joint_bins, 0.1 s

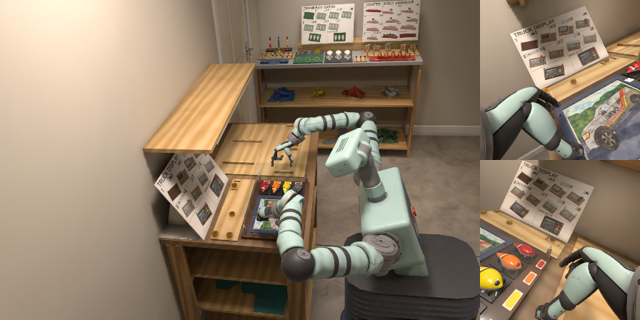R joints 114 120 -84 118 128 -56 46, 514 -350 82, 2 42 -91, 100 -1 1, 53, tips 12 -7 102, 13 79 106, 5 37 63. L joints 125 69 -79 129 93 -77 128, 514 35 82, 2 -42 -91, -100 -2 -2, 51, tips 12 6 103, 13 -80 106, 5 -37 62. Torso joints 86. Base. Camera 280 1184 1085, 23 -82 -53, -97 -21 -10

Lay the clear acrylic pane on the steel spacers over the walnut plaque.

128 128 128 128 128 128 128 159 128 128 128 128 128 128 128 128 128 128 128 128 128 128 128 128 155 128 128 128 128 128 128 128 128 128 128 128 130 128
